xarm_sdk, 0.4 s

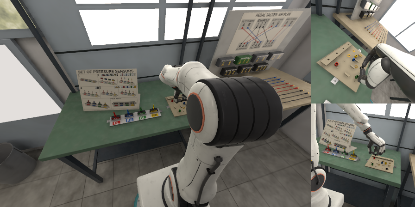R 512 -217 952, 1 -1 -100, 10 -100 1, 0, tips 24 50 154, 26 80 157, 9 62 95, -14 58 86, -31 58 77. Base. Camera 19 132 1492, 68 -21 -70, -30 -95 0
arm.set_servo_cartesian([512.4, -216.7, 952.2, 179.3, -0.4, 5.6])
arm.set_gripper_position(0)
arm.move_thumb(24.4, 50.1, 154.1)
arm.move_index(25.7, 80.4, 156.9)
arm.move_middle(9.5, 62.4, 95.2)
arm.move_ring(-14.3, 58.3, 85.7)
arm.move_little(-30.7, 57.8, 77.4)
base.move(0.0, 0.0, 0.0)

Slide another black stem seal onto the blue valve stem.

arm.set_servo_cartesian([523.8, -120.0, 977.0, 180.1, -0.3, 8.6])
arm.move_thumb(24.5, 51.9, 153.1)
arm.move_index(26.1, 79.4, 155.4)
arm.move_middle(9.4, 62.1, 95.9)
arm.move_ring(-14.6, 58.1, 85.8)
arm.move_little(-30.2, 57.7, 77.4)
base.move(0.0, 0.1, 0.0)
